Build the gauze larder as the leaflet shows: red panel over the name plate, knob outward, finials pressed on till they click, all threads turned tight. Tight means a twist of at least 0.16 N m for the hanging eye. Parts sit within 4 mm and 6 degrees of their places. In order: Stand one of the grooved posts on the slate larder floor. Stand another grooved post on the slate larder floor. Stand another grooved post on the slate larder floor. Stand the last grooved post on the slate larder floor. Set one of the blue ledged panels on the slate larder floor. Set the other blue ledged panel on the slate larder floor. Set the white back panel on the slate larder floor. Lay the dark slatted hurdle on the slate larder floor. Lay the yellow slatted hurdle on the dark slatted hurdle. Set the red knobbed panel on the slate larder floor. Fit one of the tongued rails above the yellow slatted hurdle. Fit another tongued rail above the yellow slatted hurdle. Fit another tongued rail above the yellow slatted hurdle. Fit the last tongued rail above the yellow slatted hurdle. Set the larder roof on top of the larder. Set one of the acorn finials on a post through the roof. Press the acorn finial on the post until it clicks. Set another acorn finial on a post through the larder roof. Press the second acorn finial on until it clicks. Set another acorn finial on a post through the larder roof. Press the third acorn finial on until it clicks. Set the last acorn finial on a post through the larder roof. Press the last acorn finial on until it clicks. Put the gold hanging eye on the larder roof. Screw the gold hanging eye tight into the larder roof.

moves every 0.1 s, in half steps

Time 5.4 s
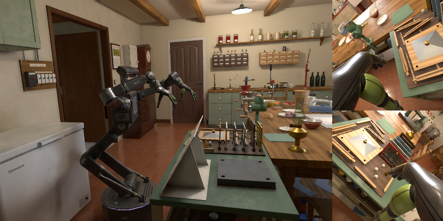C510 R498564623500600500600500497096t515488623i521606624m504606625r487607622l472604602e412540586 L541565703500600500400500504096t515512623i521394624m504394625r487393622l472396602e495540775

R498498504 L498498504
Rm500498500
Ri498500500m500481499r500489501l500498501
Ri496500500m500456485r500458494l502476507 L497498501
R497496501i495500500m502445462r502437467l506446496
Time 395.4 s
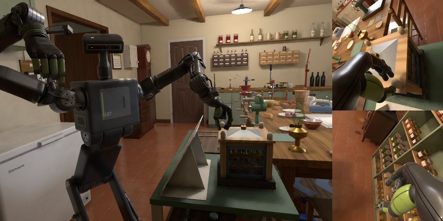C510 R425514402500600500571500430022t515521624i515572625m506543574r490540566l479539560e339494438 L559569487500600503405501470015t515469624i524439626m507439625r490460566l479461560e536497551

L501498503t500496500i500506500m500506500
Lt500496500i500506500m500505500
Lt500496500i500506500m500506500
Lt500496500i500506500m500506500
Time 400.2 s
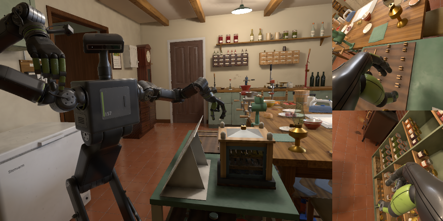C510 R425514403500600500571500430022t515521624i515572625m506543574r490540566l479539560e339494438 L571577570500600500409500458043t515482625i524425626m506424625r490459566l479461560e517549622

L454542616501494498500e385616537
L456552608502494501500e382586530
L459568598502494501500e377568523
L469588581e383552515
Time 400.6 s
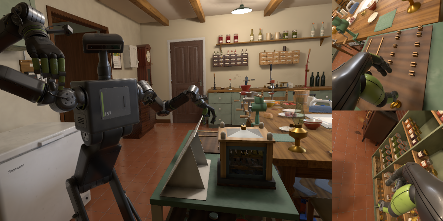C510 R425514403500600500571500430022t515521624i515572625m506543574r490540566l479539560e339494438 L562590592500600500411500455043t515482625i524425626m506424625r490459566l479461560e492570629

L478606559e397538506
L488612532500498500500e427530497
L495606513e450524492
L499586502
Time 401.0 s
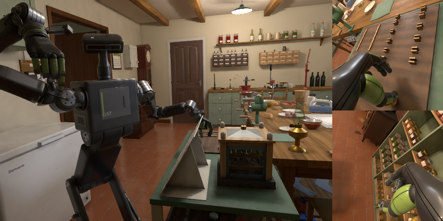C510 R424514403500600500571500430022t515521624i515572625m506543574r490540566l479539560e339494438 L559613598500600500411500454043t515482625i524425626m506424625r490459566l479461560e475577629

L501560498
L501530498
hold
hold
hold
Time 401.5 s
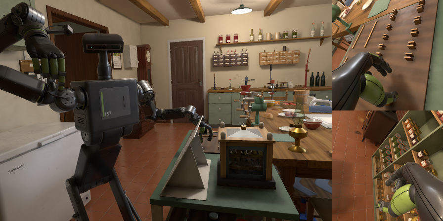C510 R425514403500600500571500430022t515521624i515572625m506543574r490540566l479539560e339494438 L559619598500600500411500454043t515482625i524425626m506424625r490459566l479461560e472579627

hold
L501500498
L502500496
hold
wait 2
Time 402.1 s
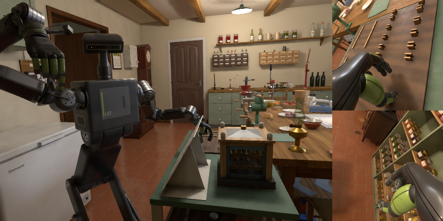C510 R425514403500600500571500430022t515521624i515572625m506543574r490540566l479539560e339494438 L560619598500600500411500454043t515482625i524425626m506424625r490459566l479461560e473579627

L480500517500482500500
L460500533500462500500
L453500538500458500500e466514491
L458500532500464500500e472510494
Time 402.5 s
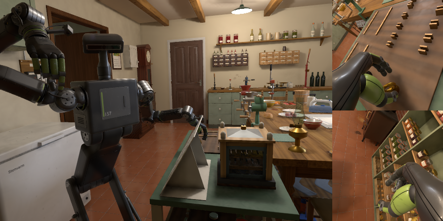C510 R424514403500600500571500430022t515521624i515572625m506543574r490540566l479539560e339494438 L552619604501600500425500434043t515482625i524425626m506424625r490459566l479461560e467582626

L475500521500476500500e484506496
Le496502498
hold
hold
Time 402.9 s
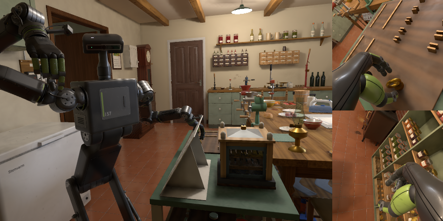C510 R424514403500600500571500430022t515521624i515572625m506543574r490540566l479539560e339494438 L550619606501600500430500429043t515482625i524425626m506424625r490459566l479461560e465583625

hold
L500522500502502501500
L499544502502504501500
L499552502
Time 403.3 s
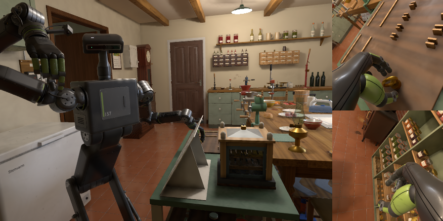C510 R424514403500600500571500430022t515521624i515572625m506543574r490540566l479539560e339494438 L549625607500600501429500430043t515482625i524425626m506424625r490459566l479461560e464583624

L500542500
L501526498
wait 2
L500498500
Lt500494500i500505500m500505500
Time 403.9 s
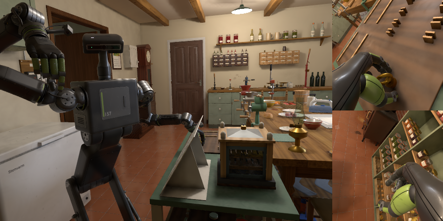C510 R424514403500600500571500430022t515521624i515572625m506543574r490540566l479539560e339494438 L549630606500600500428500430043t515482625i524425626m506424625r490459566l479461560e463585623

hold
L500500500502500501500t500494500i500506500m500505500
Lt500495500i500506500m500505500
Lt500496500i500506500m500505500
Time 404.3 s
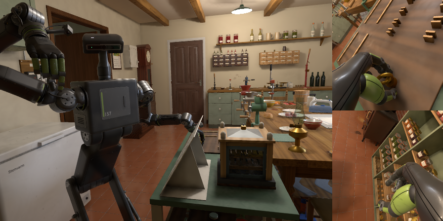C510 R424514403500600500571500430022t515521624i515572625m506543574r490540566l479539560e339494438 L549630607500600501428501430031t515476625i524431626m506430626r490459566l479461560e463585623

L503498499t500495500i500506500m500506500
Lt500495500i500506500m500506500
Lt500495500i500506500m500506500
Lt500500499i500501500m500506500
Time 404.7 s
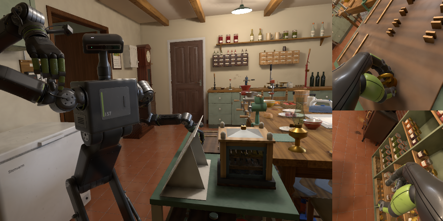C510 R424514403500600500571500430022t515521624i515572625m506543574r490540566l479539560e339494438 L549630607500600501429501430020t515472625i524437626m506437626r490459566l479461560e463585623

Lt500496499i500503499m500502499
Lt501490497i499505498m500503498r500500499l500500499
Lt501485497i499507498m500503498r500500497l501500497
Lt501488497i499505498
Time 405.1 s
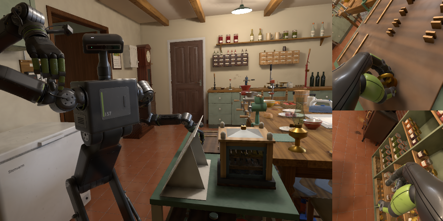C510 R424514403500600500571500430022t515521624i515572625m506543574r490540566l479539560e339494438 L549630607500600501428501430019t515472624i524438626m506438625r490459564l479461558e463585623

Li499506498r500500497
Lr500500497l500500497
hold
Lr500500497
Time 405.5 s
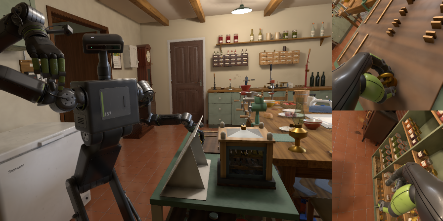C510 R424514403500600500571500430022t515521624i515572625m506543574r490540566l479539560e339494438 L549630607500600501428501430018t515471624i524438626m506438625r490460561l479461555e463585623

L501496498r500499497l500499498
L501478498
L506456494e515488510
L521444477500496500500r499499498l500499498e545494506
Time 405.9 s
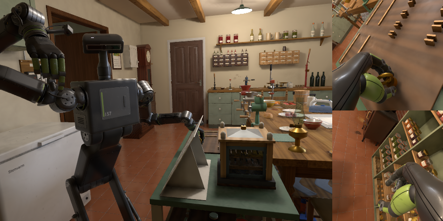C510 R425514403500600500571500430022t515521624i515572625m506543574r490540566l479539560e339494438 L549627607500600501429501430018t515471624i524438626m506438625r490459558l479460553e464584624

L540442458500492500500e576504493
L559438441500488500500t501488497i499507498m500505498e609508478
L570432428500486500500t501487497i498508498r500499499l500499499e631500470
L573428423500486500500t501486496m499506497
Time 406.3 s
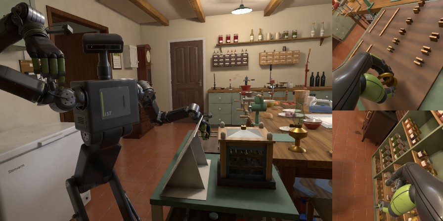C510 R424514403500600500571499430022t515521624i515572625m506543574r490540566l479539560e339494438 L561612595500600501434501425018t515471624i524438626m507438625r490458556l478459551e486585620

L572428425500486500500e639458468
L562434431499488502500i499509497e633402496
L550442440499490502500m500505498e617370506
L542448447500490500500e594382493
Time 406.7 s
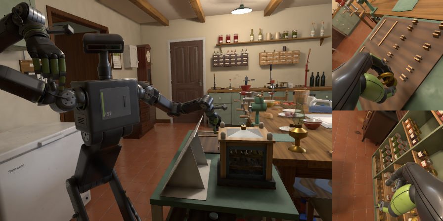C510 R425514403500600500571500430022t515521624i515572625m506543574r490540566l479539560e339494438 L574599580500600501441501419018t515471624i524438626m506439625r490457556l478458551e514567617

L529460459498492499500e563420484
L520468467498494499500e540448485
L515474472497496501500e532458483
L515474472497496501500e531460480
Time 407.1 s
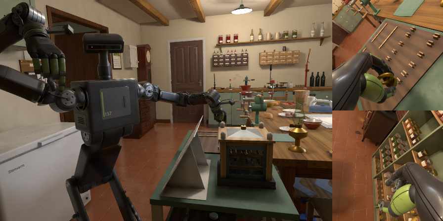C510 R425514403500600500571500430022t515521624i515572625m506543574r490540566l479539560e339494438 L579592573500600501446501416018t515471624i524438626m506439625r490457556l478458551e524553614

L515476472500496500500e529462479
L514476473500496500500e527462478
L511474474498496499500e526460477
L509476475498496499500e522464480
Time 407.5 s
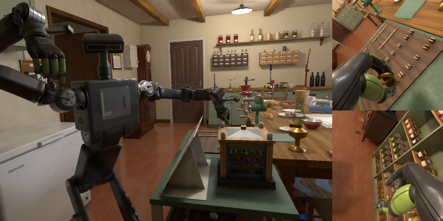C510 R425514403500600500571500430022t515521624i515572625m506543574r490540566l479539560e339494438 L583587566499600501449501414018t515471624i524438626m506439625r490457556l478458551e530545609

L509476475498496499500e520466479
L509478475497496501500e518470478
L507478474497496501500e519468476
L507478474500496500500e518472475
